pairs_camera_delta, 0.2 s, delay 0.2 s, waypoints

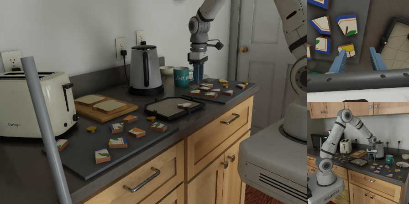R 194 -98 1103, 4 95 31, -45 30 -84, 49. Base. Camera 351, -4 -95 -32

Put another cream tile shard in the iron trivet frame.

position x=+53 y=-21 z=+106 rotation rx=-0.2 ry=-3.8 rz=-1.3 grip=-1 | base forward=+1 left=+0 turn_left=+0.0
